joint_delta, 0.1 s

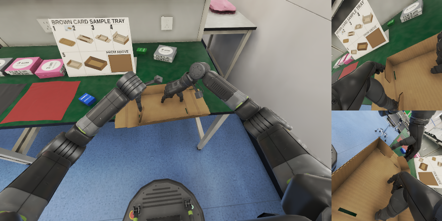R joints 65 28 -54 77 83 -71 -58, 568 -89 16, 13 1 -99, 0 100 1, 62, tips 15 -6 124, 14 97 126, 6 44 73, -10 40 65, -21 39 59. L joints 57 16 -51 102 13 -108 68, 544 91 58, -1 0 -100, -93 -37 1, 96, tips 16 7 124, 21 -106 124, 4 -107 126, -12 -106 122, -28 -104 103. Torso joints 187. Base. Head -6 46. Camera 147 -8 529, 57 -7 -82, -10 -99 2

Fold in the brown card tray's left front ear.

R490500502487506505482499t500502501i500502500m500500500r500500500l500500500 L502501501503503500496500t501500500i500500500r500500500l500498500 T499 E499500
